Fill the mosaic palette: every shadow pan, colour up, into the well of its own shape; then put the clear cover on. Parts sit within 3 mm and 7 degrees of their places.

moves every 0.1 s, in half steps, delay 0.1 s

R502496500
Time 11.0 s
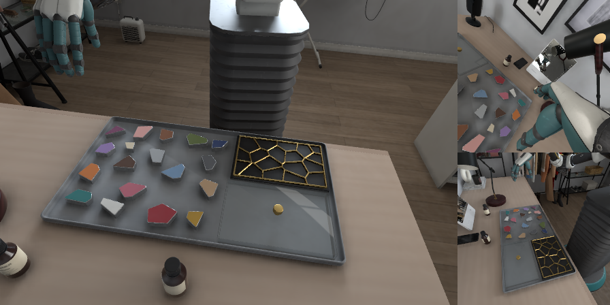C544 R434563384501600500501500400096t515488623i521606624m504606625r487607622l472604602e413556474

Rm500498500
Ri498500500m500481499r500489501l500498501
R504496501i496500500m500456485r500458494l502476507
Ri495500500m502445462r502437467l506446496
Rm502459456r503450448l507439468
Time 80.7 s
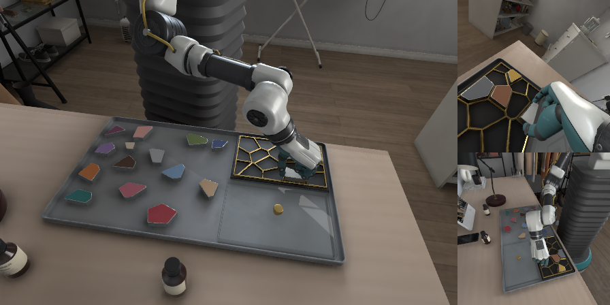C544 R548626365501600500599500485029t514516624i515577625m507545563r490543556l478542550e465566419

R500500502t501509499i501491499
Rt500503500i500497500
Rt500499500i500501500
Rt500497500i500503500
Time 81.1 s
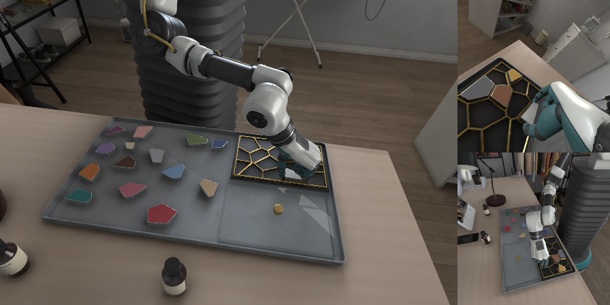C544 R548627365501600500599499485030t514516624i515577625m507545563r490543556l478542550e465566420

Rt500496500i500504500
hold
Rm500499504r500499502l500499501
Rm500498507r500498506l501498505
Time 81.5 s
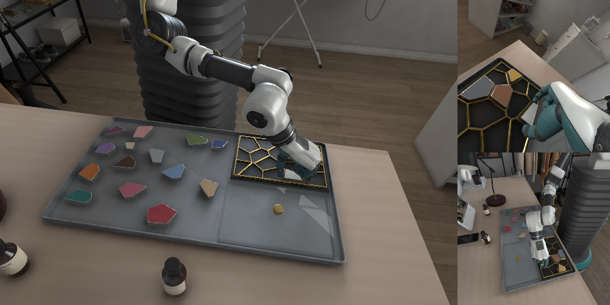C544 R548627365501600500599499485036t514512624i515581626m507545563r490543556l478542550e465566420

Rt501500500m500498507r500499504l501499504
Rm500500506r500497504l501499506
Rm500501504r500498504
Rm500501503l500499504
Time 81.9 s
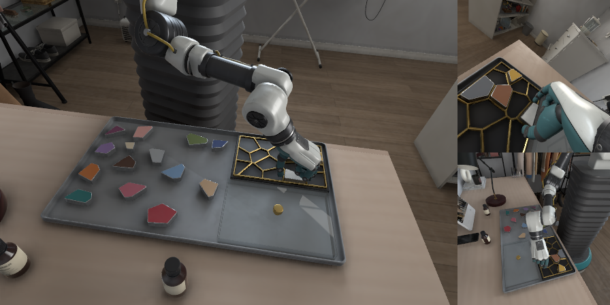C544 R548627365501600500599500485035t515512624i515581626m507543571r490541561l479540555e465566420

Rl500500502
Rr500500502l500500501
R500494502
R500488502r500501501
R500480502r500501501
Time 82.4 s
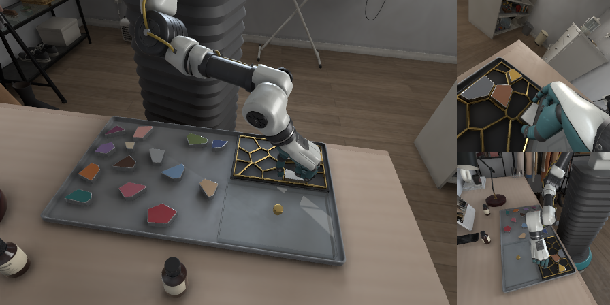C544 R548627365501600500599499485036t515512624i515581626m507544574r490539565l478539559e465566420

R501474504
R492470500500506500500t500499500i500502500
R475468494500516500500
R452472484500528500500i500501500
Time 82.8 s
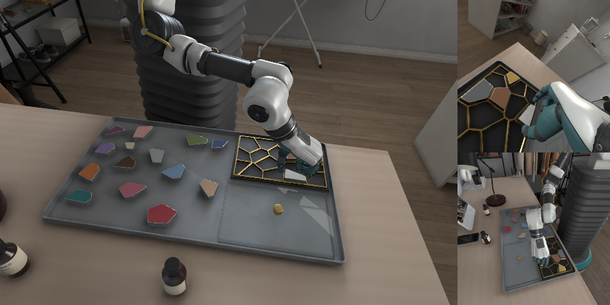C544 R548623366501600500599499483036t515511624i515582626m507544574r490540566l478539559e463565419

R433476479500540500500
R416480473500552500500
R403484468500560500500
R397490466500566500500
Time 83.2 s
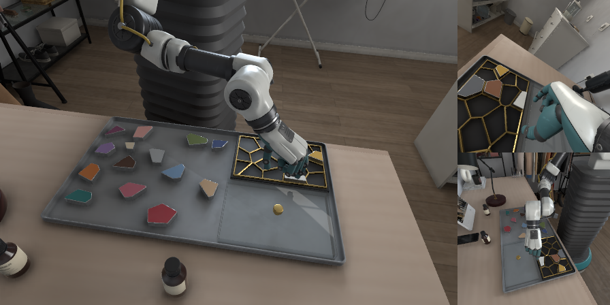C544 R536618361500600500591500459037t515511624i515583626m507544574r490540566l478539559e449563417

R396494464500568500500
R396496464500568500500
R396498464500566500500
R396498464500566500500
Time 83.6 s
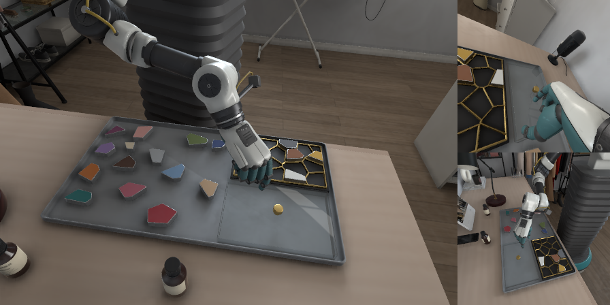C544 R515617354500600500565500424037t515511624i515583626m507544574r490540566l478539559e432556415

R396498464500566500500
R396498464500568500500
R394498464500568500500
R399500465500566502500
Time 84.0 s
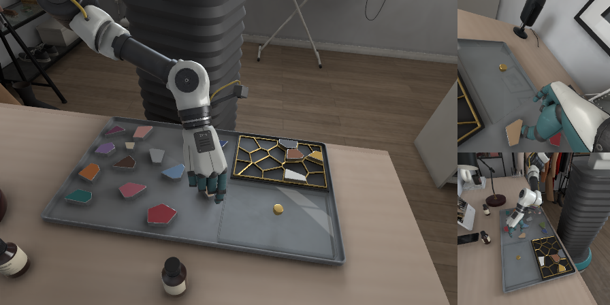C544 R495617347501600500526500404037t515511624i515583626m507544574r490540566l478539559e421545411

R411504468500558502500
R426514474500548500500
R441524479500538500500
R460528488500528500500
